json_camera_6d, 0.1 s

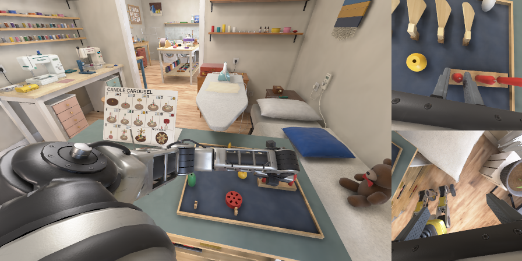R 405 163 -90, 0 83 56, 64 43 -63, 110. L 274 181 604, 14 45 88, 96 16 -24, 26. Base. Head 50 34. Camera 539, 0 -83 -56
{"right": {"position": [0.405, 0.163, -0.090], "rotation": [0.765, -0.360, 0.534, 0.644, 0.427, -0.635], "gripper": 0.110}, "left": {"position": [0.274, 0.181, 0.604], "rotation": [0.248, -0.877, 0.412, 0.958, 0.160, -0.237], "gripper": 0.026}, "base": [0.000, 0.000, 0.000], "head": [0.871, 0.593]}

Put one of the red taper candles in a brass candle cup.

{"right": {"position": [0.405, 0.163, -0.090], "rotation": [0.765, -0.360, 0.534, 0.644, 0.427, -0.635], "gripper": 0.110}, "left": {"position": [0.274, 0.181, 0.604], "rotation": [0.247, -0.877, 0.412, 0.958, 0.158, -0.238], "gripper": 0.000}, "base": [0.000, 0.000, 0.000], "head": [0.870, 0.593]}
